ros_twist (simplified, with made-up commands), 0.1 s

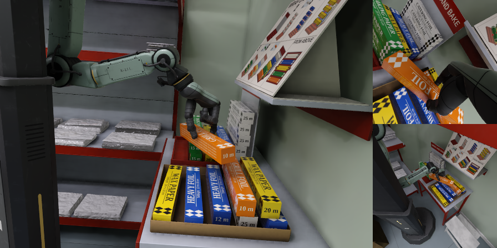R 302 -341 975, -11 -22 -97, 87 -49 1, 24, tips 20 27 148, 19 86 150, 8 52 77, -14 50 69. Base. Camera -382 -790 1210, 77 59 -25, 62 -78 7

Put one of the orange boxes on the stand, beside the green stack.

twist: {linear: {x: 0.051, y: 0.166, z: 0.101}, angular: {x: -0.15, y: -0.01, z: 1.04}}
gripper: {position: 0.008}
thumb: {thumb_x: 0.000, thumb_y: 0.000, thumb_z: 0.000}
index: {index_x: 0.000, index_y: 0.000, index_z: 0.000}
middle: {middle_x: 0.000, middle_y: 0.000, middle_z: 0.000}
ring: {ring_x: 0.000, ring_y: 0.000, ring_z: 0.000}
cmd_vel: {linear: {x: 0.000, y: 0.000}, angular: {z: 0.00}}
